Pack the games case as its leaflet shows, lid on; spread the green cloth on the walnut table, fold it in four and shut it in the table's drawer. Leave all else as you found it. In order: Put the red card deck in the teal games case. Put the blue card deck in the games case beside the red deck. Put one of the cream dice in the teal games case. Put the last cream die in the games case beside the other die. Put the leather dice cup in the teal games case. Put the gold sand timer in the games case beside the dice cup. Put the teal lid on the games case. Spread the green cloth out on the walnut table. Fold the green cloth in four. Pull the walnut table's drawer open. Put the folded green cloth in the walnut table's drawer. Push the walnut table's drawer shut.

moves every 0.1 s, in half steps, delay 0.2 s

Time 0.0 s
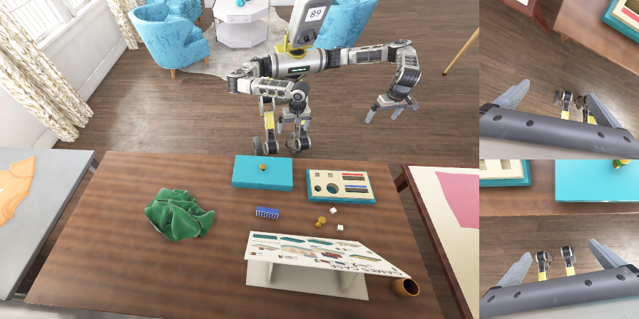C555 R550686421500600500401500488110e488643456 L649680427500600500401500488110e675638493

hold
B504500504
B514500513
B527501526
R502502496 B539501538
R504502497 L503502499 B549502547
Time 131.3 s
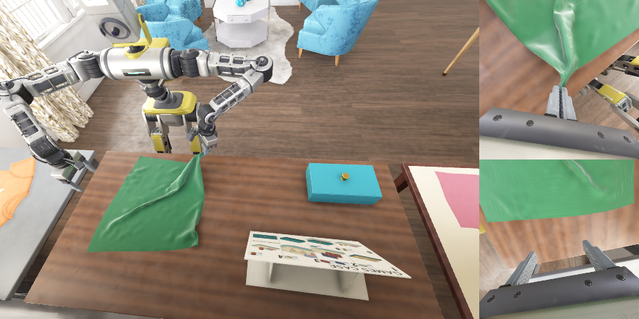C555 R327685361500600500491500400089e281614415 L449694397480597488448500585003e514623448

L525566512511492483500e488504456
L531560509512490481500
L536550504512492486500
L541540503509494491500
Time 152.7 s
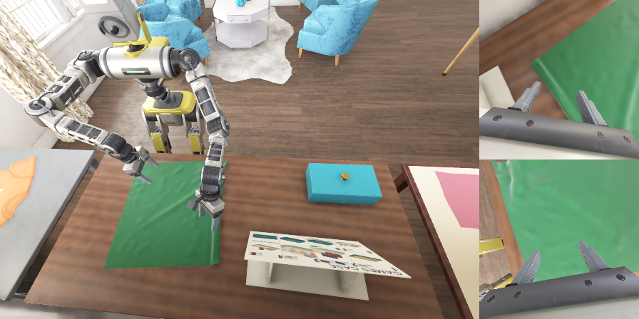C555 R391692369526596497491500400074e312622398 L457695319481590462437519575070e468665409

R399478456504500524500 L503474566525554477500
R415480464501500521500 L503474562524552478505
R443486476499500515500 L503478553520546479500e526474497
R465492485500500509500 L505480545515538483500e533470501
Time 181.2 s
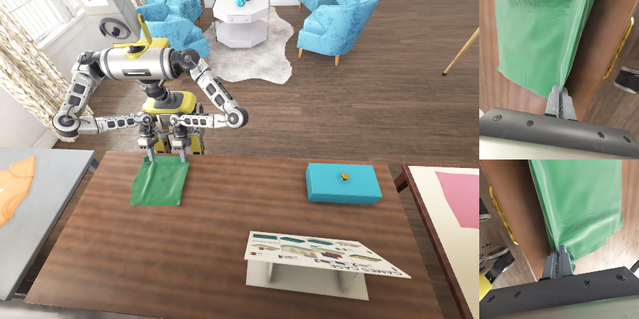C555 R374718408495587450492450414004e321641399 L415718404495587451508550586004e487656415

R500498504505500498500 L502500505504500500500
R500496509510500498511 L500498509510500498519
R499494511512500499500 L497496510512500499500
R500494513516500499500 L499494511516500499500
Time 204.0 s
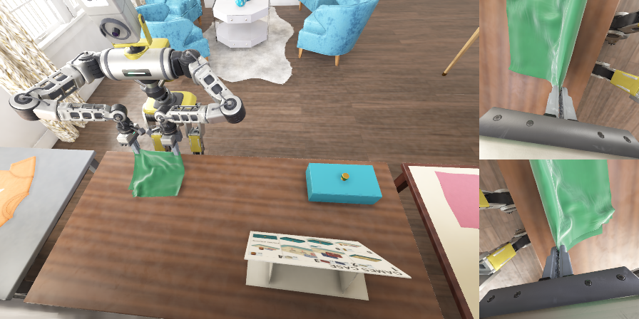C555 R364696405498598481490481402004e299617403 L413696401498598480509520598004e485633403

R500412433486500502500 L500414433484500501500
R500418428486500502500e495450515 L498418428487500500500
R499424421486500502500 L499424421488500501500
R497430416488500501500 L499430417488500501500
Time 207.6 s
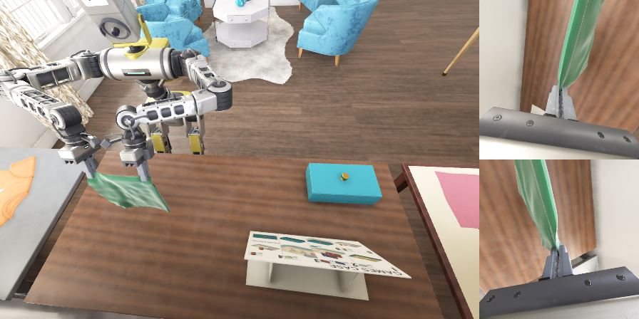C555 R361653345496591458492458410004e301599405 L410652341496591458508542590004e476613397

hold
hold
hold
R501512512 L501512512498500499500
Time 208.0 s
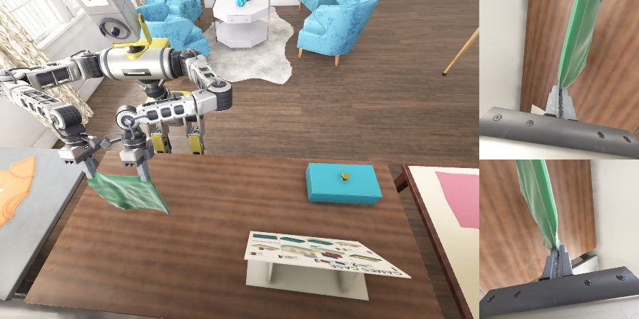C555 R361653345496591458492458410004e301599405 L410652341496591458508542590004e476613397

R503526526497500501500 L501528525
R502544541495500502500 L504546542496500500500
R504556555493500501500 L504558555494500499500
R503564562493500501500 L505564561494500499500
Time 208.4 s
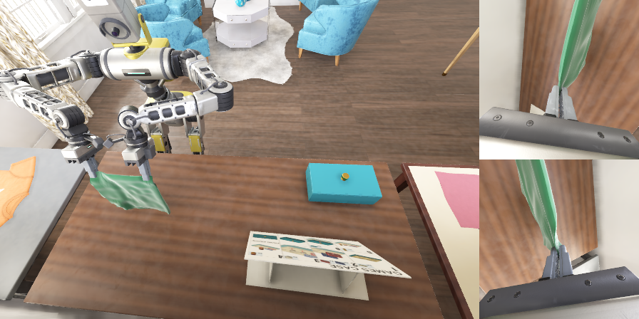C555 R362655348496590457492457410004e300600406 L410655344496590457508543590004e477614398

R503564562496500500500e494516499 L505564561493500501500
R504564560496500500500 L505564561
R505564563496500500500 L504564560496500500500
R505566563497500501500 L503566562e511528510
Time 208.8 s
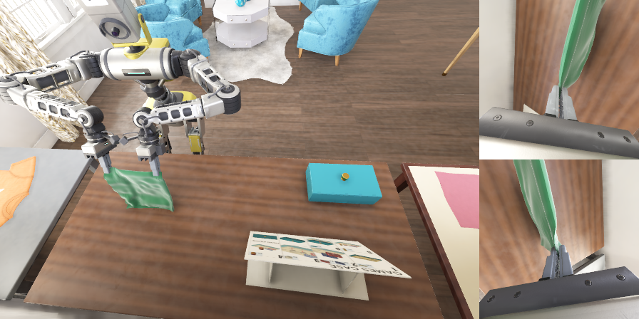C555 R363668361496588453492453412004e297604406 L411669356496588453508547588004e483621401

R503566562 L505566563498500499500e511528510
R503566562 L505566561
R505566563 L505566561
R504566560 L505566561
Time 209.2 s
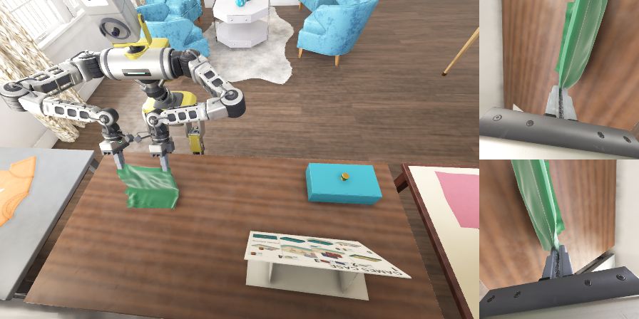C555 R364683374495587451492451413004e299610404 L412683370496587451507549587004e486627404

R504566560 L505566561498500499500
R503566562 L505566563
R503564562e529554492 L503564562
R505560558e532552494 L505560558
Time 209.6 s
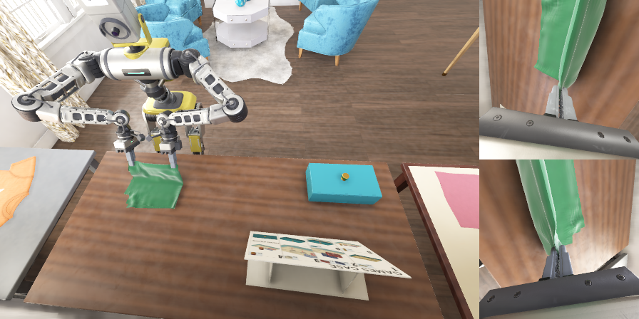C555 R365697387495587451492451413004e303621401 L414697383496587450508550586004e487637406

R504554555e530552497 L505554554
R502546550e529548501 L505546549
R503538544 L504538542
R502528532 L504528533
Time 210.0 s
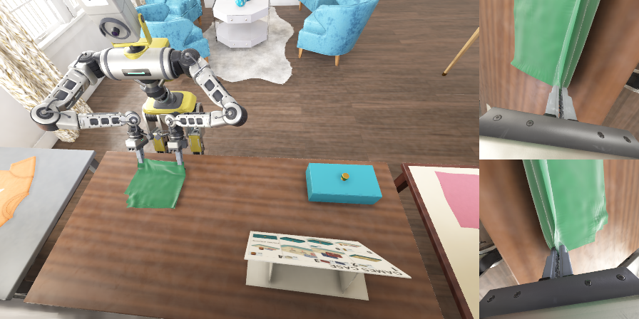C555 R366711400495587451492451413004e309633400 L415711396496587450508550586004e486647409

R502520523 L502520523
R500510513 L501510512
hold
hold
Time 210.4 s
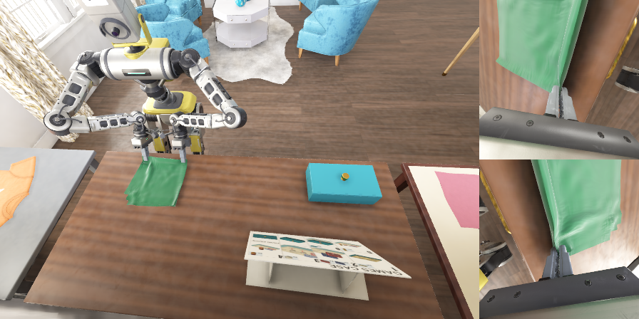C555 R367717408495587451492451413004e313640400 L416717403496587450508550586004e485652411

L500500500
R500500500500500500510 L500500500502500501510
R500500504504500500508 L500498504504500500508
R501498507509500500517 L501496507509500500516
R500496509510500498500 L499496511512502499500
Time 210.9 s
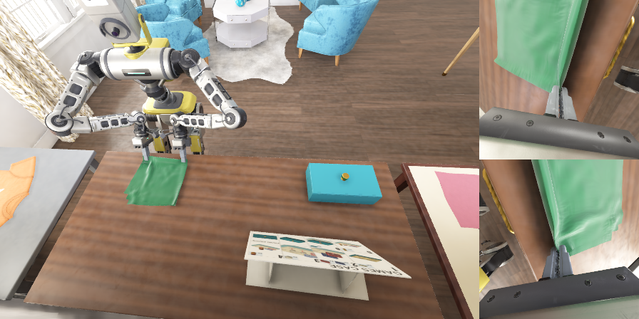C555 R367717409495587451492451413007e314641400 L416718404496587451508549587008e485652411

R501494512514500498500 L501494512514502498509e502484492
R500484518525500499500 L501484516525500499500e504472488
R500470522537500498507 L502472523537500498505
R496458516539500497500 L504458518539500497500
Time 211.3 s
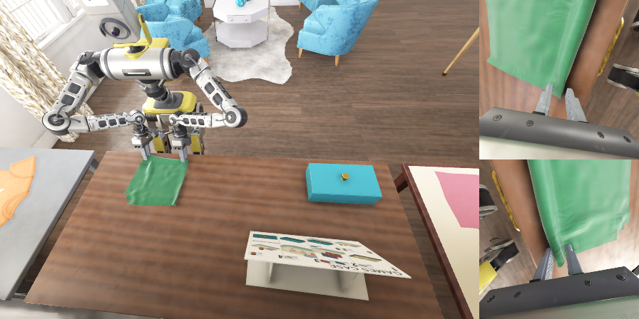C555 R367717411496591458492458410024e311639400 L416717406496591458509542590026e486650410

R492446503535500497514 L507446504535500497513
R485434481526500497500 L510436480528500498500
R476428463517500497513 L515428461519500498514
R471424454513500500500 L515424452514500498500
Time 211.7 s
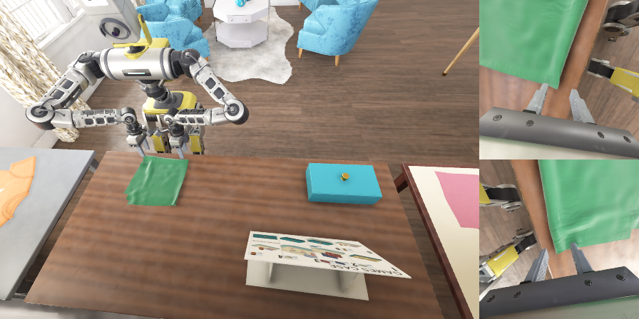C555 R366708414498599484491484402045e302630402 L417708409498599483509517598044e488641408

R470424452512500499509 L516424450512500499509
R475434456509500500500e466452523 L513432455512500499500
R479446465509500500504 L512446463509500500503
R486462475 L508462475504500500500
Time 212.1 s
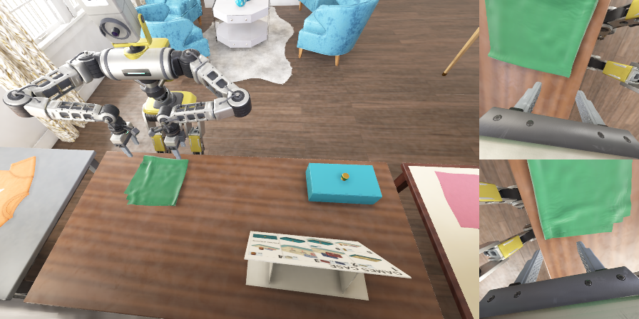C555 R360691404500600495491495401067e291617407 L420691399499600495510505599067e492630409

R492476485 L506478483503498499500
R496490494502500501500 L502490492
hold
hold
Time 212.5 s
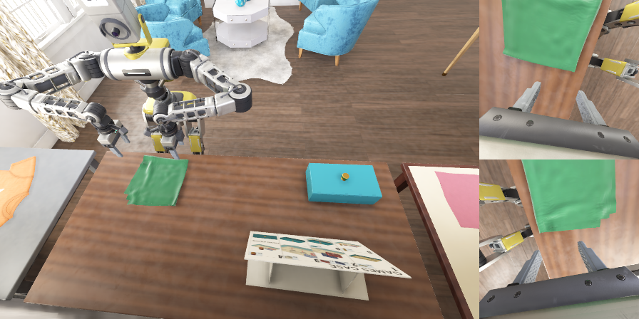C555 R357682399500600499491499400071e287611410 L422682393500600500509500600070e492625409

hold
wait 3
B497500500
B489500500
B478500500
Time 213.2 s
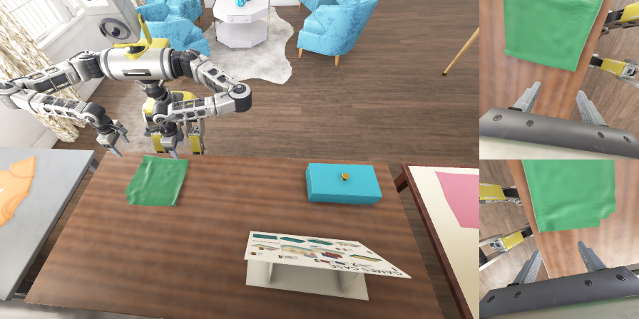C555 R357682399500600500491500400071e287611410 L422682393500600500509500600070e492625408

B467500500
B456500500
R499498502 B448500500
B442500500
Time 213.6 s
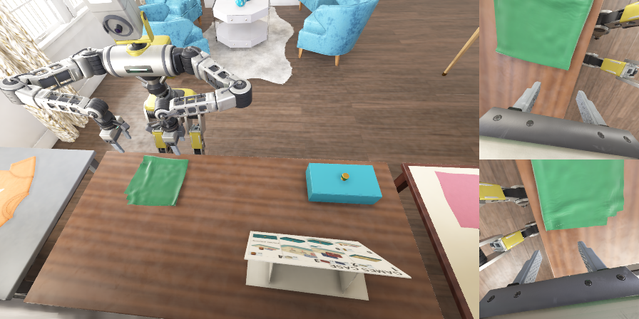C555 R357682407500600500491500400071e288611419 L422682401500600500509500600070e493625417

B438500499
B435500499
B435500500
B438500500
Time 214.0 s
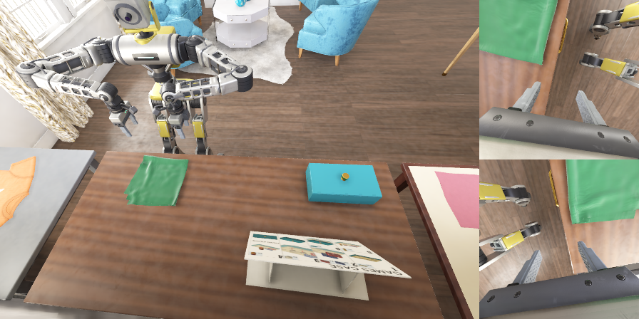C555 R359682432500600500491500400071e289611444 L424682426500600500509500600070e495625442

B442500500
B449500500
B457500500
B466500500
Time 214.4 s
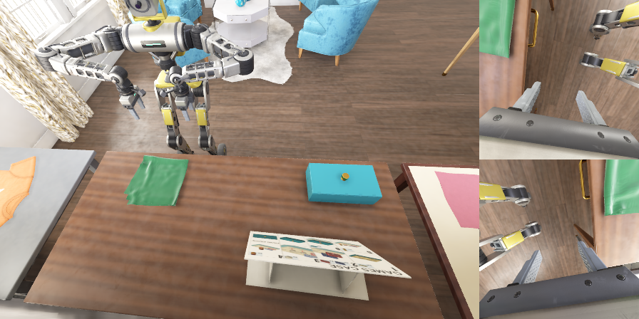C555 R361682460500600500491500400071e291611471 L426682454500600500509500600070e496625469

B477500500
B489500500
hold
hold
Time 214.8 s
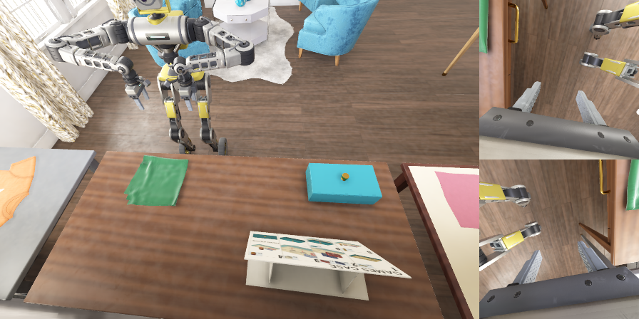C555 R362682475500600500491500400071e292611487 L427682469500600500509500600070e497625485

hold
hold
hold
hold
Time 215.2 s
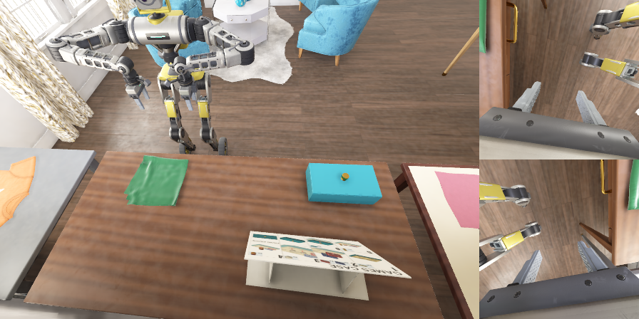C555 R362682475500600500491500400071e292611487 L427682469500600500509500600070e498625485

R500502500 L500502500
R500512500e500512500 L500512500e500512500
R500528500e500528500 L500528500e500528500
R500542500e500540500 L500542500e500540500
R500548500e500546500 L500548500e500546500
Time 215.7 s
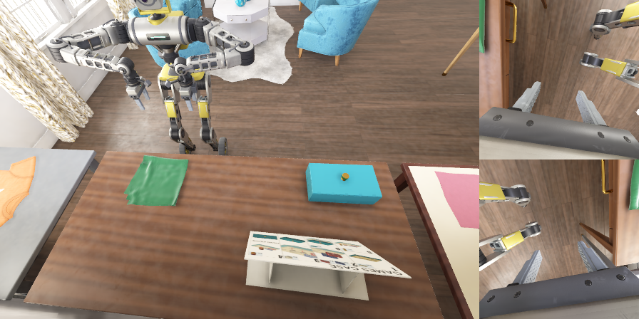C555 R362684476500600500491500400071e292612487 L427684470500600500509500600070e498626485

R500548500e500546500 L500548500e500546500
R500540500e500544500 L500540500e500544500
R500528500e499532502 L500528500e500534500
hold
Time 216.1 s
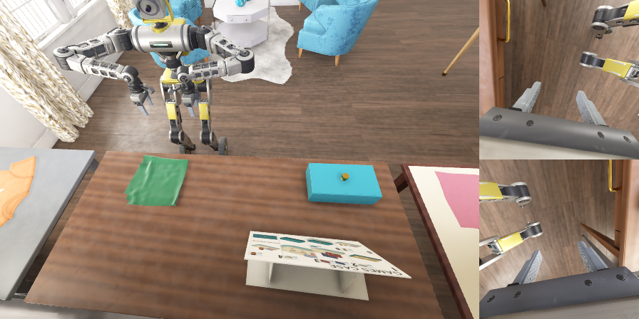C555 R362694476500600500491500400071e293622487 L427695470500600500509500600070e497636485

hold
hold
hold
hold
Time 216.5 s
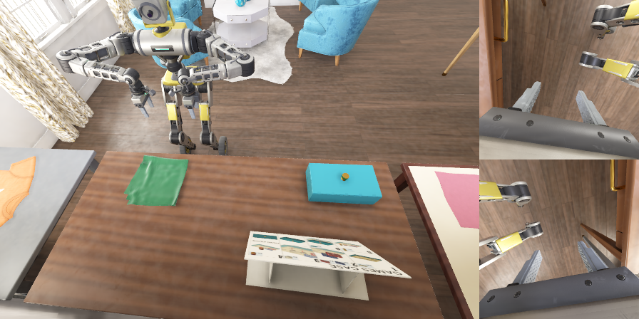C555 R362697476500600500491500400071e292626488 L427697470500600500509500600070e498640485

R502500479 L490512488491500500497
R503498454497500501500 L478526473481500502492
R503496426496500500500 L465544454470500503500
R504496402493500501500 L454556439459500502495
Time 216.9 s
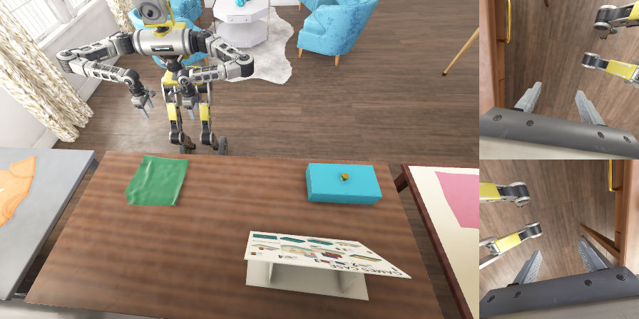C555 R362697473500600500491500400071e293626487 L425699468500600495509505599062e497640485

R505496391491500500500 L448562434453500504500
R506496389491502500503e535500479 L447562431451500505494
R508500390493504501500e543502477 L446562433451500505500
R511506389493508501510e554510473 L444560432452500503494
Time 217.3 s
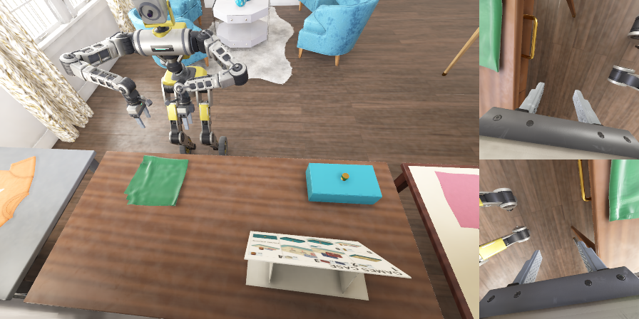C555 R363696451500600495491495401071e297627484 L415711455497594466508534594051e489647479

R514514386496514500500e566520470 L447560431452500503500
R516518387496518500507e574522472 L448556434453500505497
R514520400496520500500 L453550446458500504500
R511520414496518500500 L461540456463500502500
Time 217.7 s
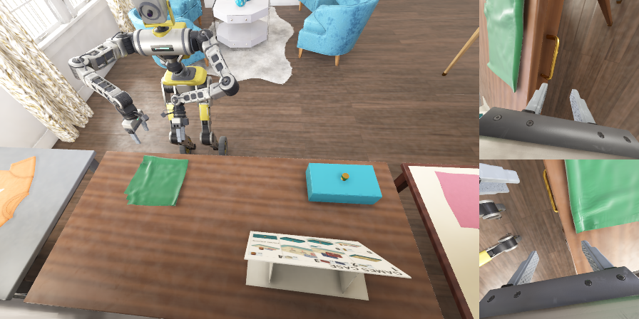C555 R364698427498600492483492402091e309629478 L403724441494576435507565576042e477659475

R511514438497512501500 L473528469474500503500
R508508462497508501500 L485518481484500501500
R504504482 L494508490
R500502496498502499503
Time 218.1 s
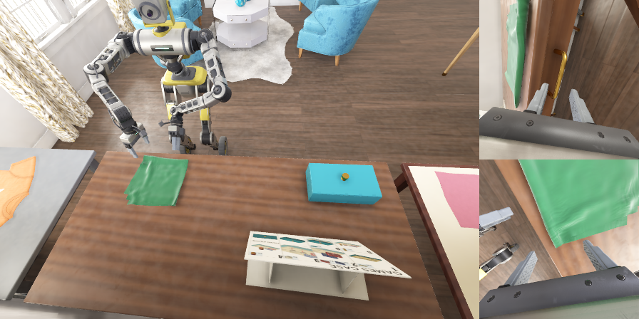C555 R367701411497600491472491404091e325635474 L395732432493559420505581559042e466669476

hold
hold
hold
L500500500
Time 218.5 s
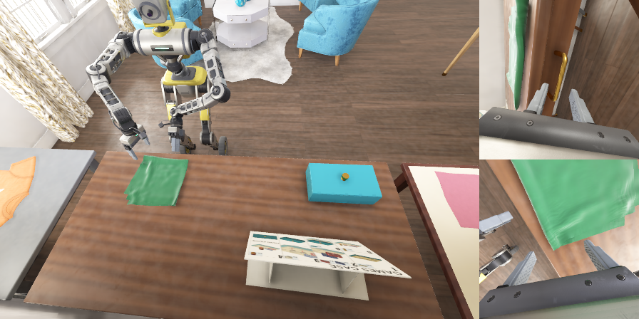C555 R367701410497599490471490405094e327636473 L395732432493558419505582557042e465671476

hold
hold
hold
hold
L501502498
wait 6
L500506491
L498514481499500502496
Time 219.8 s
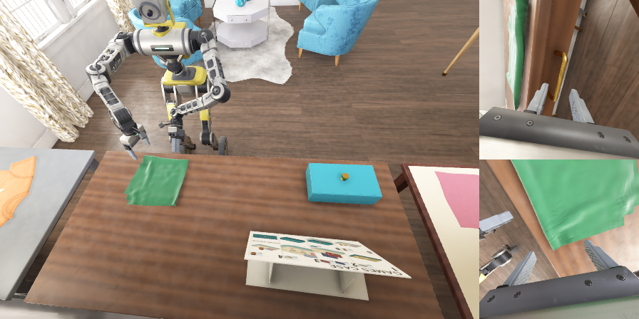C555 R367701410497599490471490405094e327636473 L395732432493558419505582557042e465671476

L495524469
L494530459500500500495
L495530460
L497526465
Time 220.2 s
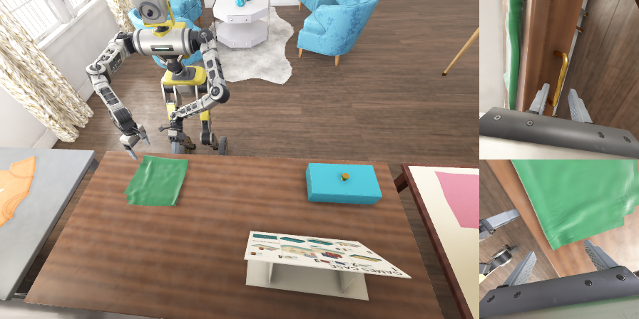C555 R367701410497599490471490405094e327636473 L394736426493557418505582557032e463672476

L498516477
L498508486
L499504493
L499502497500500500497
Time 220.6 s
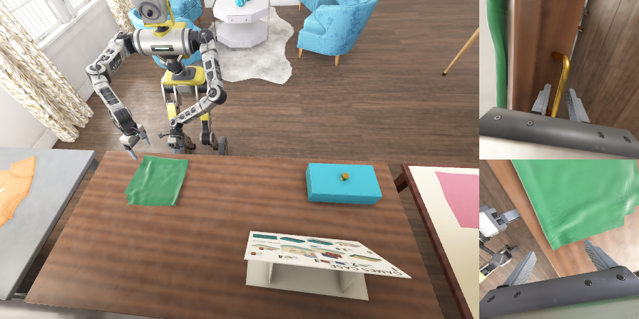C555 R367701410497599490471490405094e327636473 L393741420493557418505582557033e459674476

hold
L500500500500500500471
Le499496497
hold
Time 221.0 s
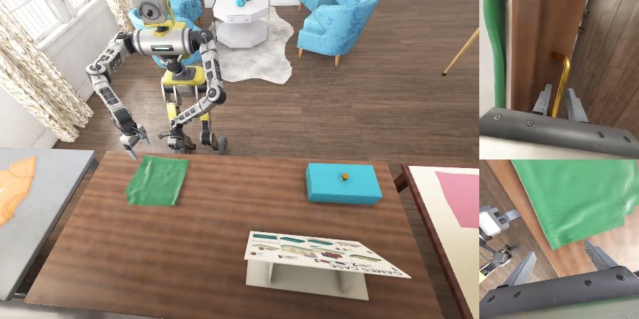C555 R367701410497599490471490405094e327636473 L393741419493557418505582557015e459674476

hold
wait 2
L501500512
L502500528503500499500
L504500555507502499500
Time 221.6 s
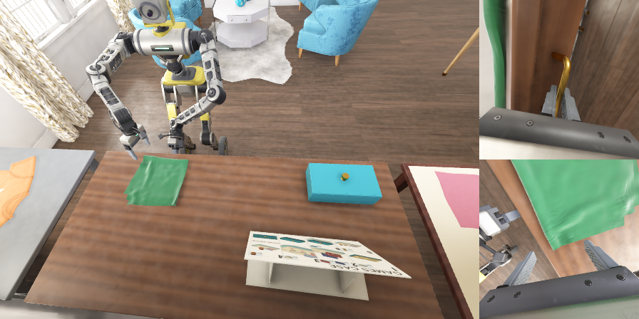C555 R367701410497599490471490405094e327636473 L393741419493557418505582557012e459673476

L506502581512502499500e521500506
L508502600516500499500e523500507
L508502614521500497500e525502508
L509504621528500498500e524506510
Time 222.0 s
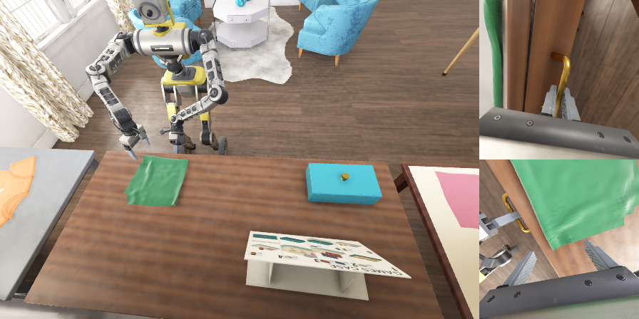C555 R367701409497599490470490405094e327636473 L394742430493561421505579561012e461674477

L510504623530500497500e520506510
L510504623533500496500
L510506623538502496500
L510506623539502497500
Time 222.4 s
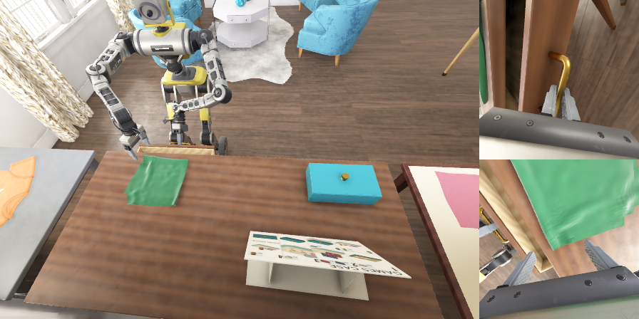C555 R367701409497599490471490405094e327636473 L396742452494574433506567574012e466674478

L509506625540502495500e506512510
L511508626540502495500e502514510
L511508626540502495500e502518514
L511508622540502495500e501520516
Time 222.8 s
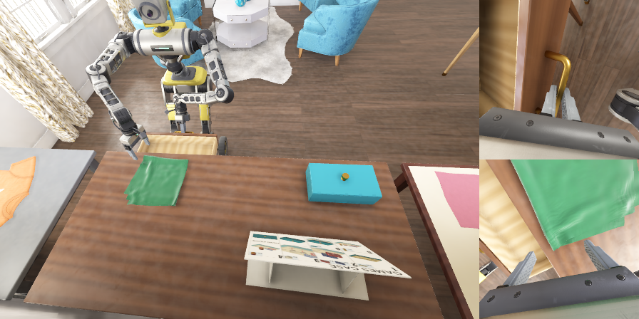C555 R367702410497599490471490405094e327636473 L398742475495588454507547588012e469677481

L510508610536502495500
L509510594531502495500
L506510577526502497500
L506510559520502496500
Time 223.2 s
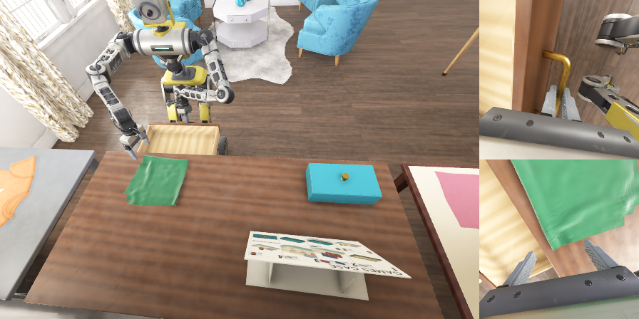C555 R367701410497599490471490405094e327636473 L400742496497597474508526596012e469680483

L505510543515502496500
L504508529
hold
L503508517507502499500
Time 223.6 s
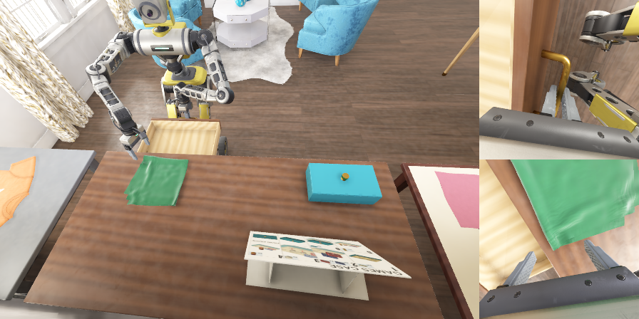C555 R367702410497599490471490405094e327636473 L401742504498599483508517598012e469683485

hold
hold
L500500500500500500500
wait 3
L500500500500500500520
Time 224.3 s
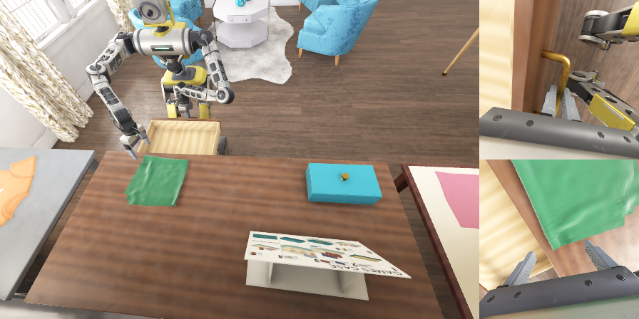C555 R367701410497599490471490405094e327636473 L401742504498599483508517598012e469683485

hold
hold
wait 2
L502492510504502500500
L503480517507502499500
